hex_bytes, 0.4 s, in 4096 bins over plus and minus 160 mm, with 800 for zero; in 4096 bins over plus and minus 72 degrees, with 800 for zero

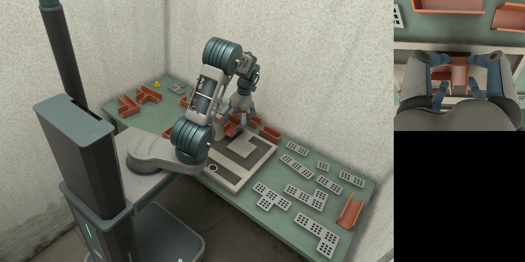R 235 765 951, -1 100 0, 12 0 -99, 63, tips 0 -41 156, 38 0 156, 0 41 157, -47 0 158. Base. Camera 857, 4 66 75, 100 -6 0

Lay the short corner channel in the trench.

85E81C8758017FC83AB3F7F37EB8068378008127F381A7FE7E1800806800800800
